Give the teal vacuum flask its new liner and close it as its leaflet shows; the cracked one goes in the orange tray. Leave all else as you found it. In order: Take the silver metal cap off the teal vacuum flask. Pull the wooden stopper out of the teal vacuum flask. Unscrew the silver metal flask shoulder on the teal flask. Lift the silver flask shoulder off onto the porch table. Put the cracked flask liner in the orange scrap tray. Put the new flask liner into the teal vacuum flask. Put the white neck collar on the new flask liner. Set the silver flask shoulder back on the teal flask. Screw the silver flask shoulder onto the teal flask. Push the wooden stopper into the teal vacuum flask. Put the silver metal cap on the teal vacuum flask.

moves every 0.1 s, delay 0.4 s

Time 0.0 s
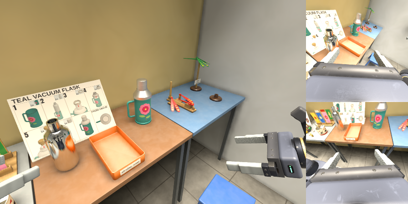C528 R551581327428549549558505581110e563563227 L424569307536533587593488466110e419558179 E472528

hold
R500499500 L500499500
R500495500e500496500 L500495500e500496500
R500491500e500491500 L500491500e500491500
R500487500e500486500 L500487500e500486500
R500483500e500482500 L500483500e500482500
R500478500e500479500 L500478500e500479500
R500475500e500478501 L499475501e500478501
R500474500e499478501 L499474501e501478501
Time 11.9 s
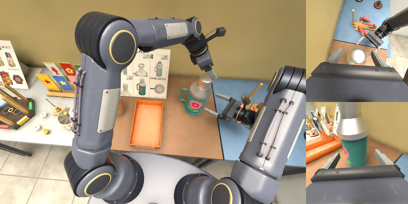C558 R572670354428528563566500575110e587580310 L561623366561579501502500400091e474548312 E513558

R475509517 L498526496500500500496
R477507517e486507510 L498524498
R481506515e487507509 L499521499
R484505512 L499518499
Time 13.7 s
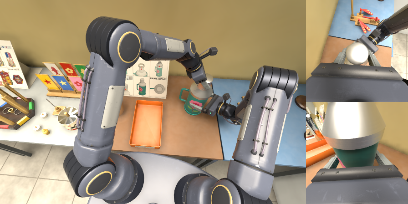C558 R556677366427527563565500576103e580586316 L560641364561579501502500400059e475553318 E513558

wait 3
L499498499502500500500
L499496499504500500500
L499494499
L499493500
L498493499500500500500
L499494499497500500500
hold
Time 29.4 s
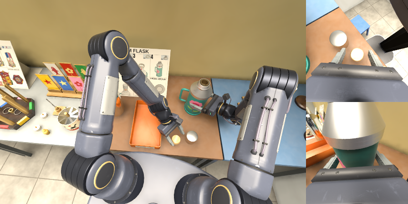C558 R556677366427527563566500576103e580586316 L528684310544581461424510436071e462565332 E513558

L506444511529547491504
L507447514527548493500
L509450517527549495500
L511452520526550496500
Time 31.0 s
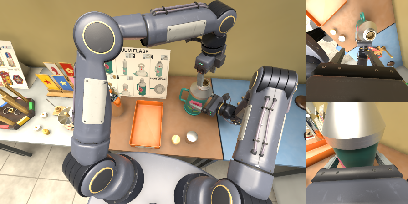C558 R556677366427527563566500575103e580586316 L552617353513599497582491556075e474560325 E513558

L501541502502520502500
L498530499501509500500
L498518499500502500460
L499508499500500500460
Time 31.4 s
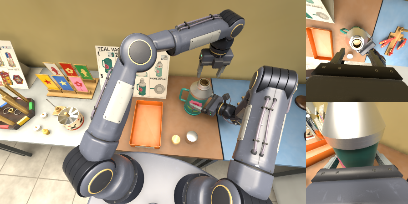C558 R556677366427527563566500575103e580586316 L558632363502600499600498491075e485573330 E513558

L500502499500500500460
L499499499
L499499499500500500460
L500499499500500499460
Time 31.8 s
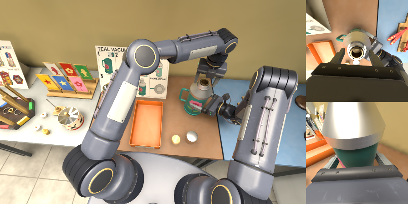C558 R556677366427527563566500576103e580586316 L558645364500600500596500472075e487578332 E513558

L500499498500500499490
L500499498500500499490
L500499499500500499490
hold
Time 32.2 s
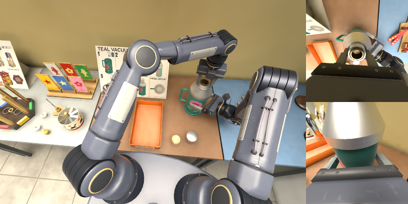C558 R556677366427527563566500576103e580586316 L558646364499600500596501472052e487578332 E513558

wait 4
L500499499500488499500
L500499499500475499500
L500499498500459500500e502499498
L500498498500445500500
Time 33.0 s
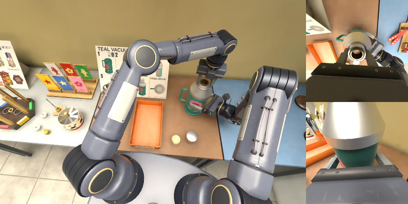C558 R556677366427527563566500576103e580586316 L558646364500600500596500472052e487578332 E513558

L500499499500438499500
R498500500 L500499499500438499500
L500499498500439499500
L501499498500440499500
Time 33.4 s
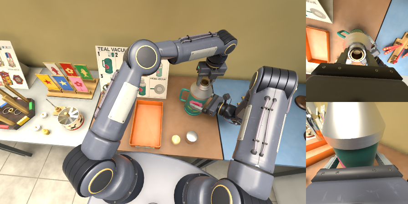C558 R556677365427527562565500576103e580587316 L558646364499600500597500526052e487577331 E513558

L501499499500440499500
L501499499500439499500
L501499499500438499500e505498495
L500499499500438499500
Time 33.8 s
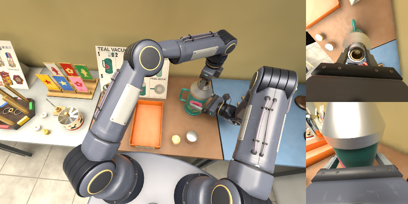C558 R556677366427527563566500575103e580586316 L558646364500600500549500587052e489574329 E513558

L500499500500440499500
L500499500500439499500
L500499500501439500500
L500499500501440500500
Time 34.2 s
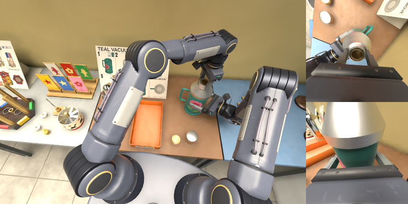C558 R556677366427527563566501575103e580586316 L558645364499600500463500593052e491572326 E513558

L499499500501439499500
L499499500501438499500
L499499500500439500500
L499498501500439500500e506500495
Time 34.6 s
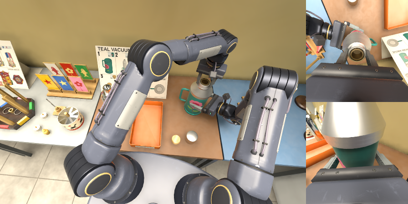C558 R556677366427527563566501575103e580586316 L558645364499600500405500531052e493570323 E513558

L499498500501440500500
L498498500501438500500
L498498499500439500500
L498498500500444500510
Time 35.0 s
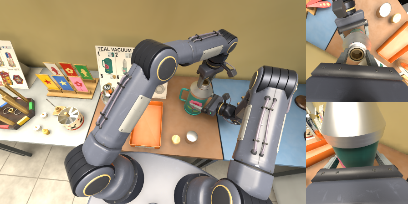C558 R556677366427527563566500575103e580586316 L558645364500600500416500445052e496568319 E513558

L498498499500464500500
hold
hold
L499499499
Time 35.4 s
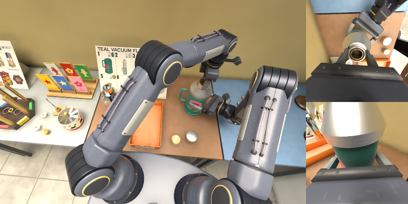C558 R556677366427528563566500575103e579586316 L558645364500600500491500400052e499567315 E513558

hold
hold
hold
L498500499500524500500
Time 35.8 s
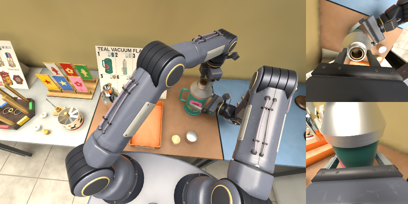C558 R556677366427527563566500575103e580586316 L558645364500600500512500401062e500566314 E513558

L498500499500549500500
L499499499500559500500
L499499499500559500500
L499499499500559500500
L498499499500560500500
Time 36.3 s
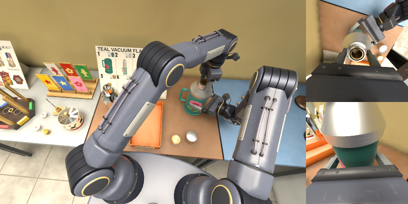C558 R556677366427527563566500575103e580586316 L558645364500600500488500401062e499567315 E513558

L499499499500559500500
L499499499500560500500
L499500500500561500500e491507512
L498499499500560500500
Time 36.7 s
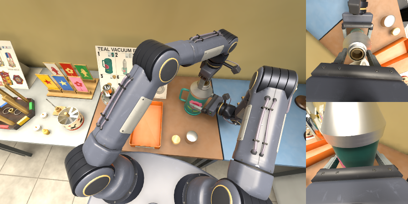C558 R556677366427527563566500575103e580586316 L558645364500600500422500438062e497568318 E513558

L498499499500560500500
L499499499500560500500
L499500499500560500500
L499500500500560500500
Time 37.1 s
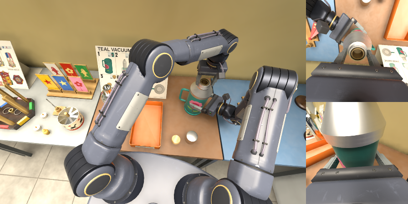C558 R556677366427527563566500575103e580586316 L558645364500600500402500521062e494569322 E513558

L499499499500560500500
L498499499500559500500
L498499499500559500500
L499500499500556500460
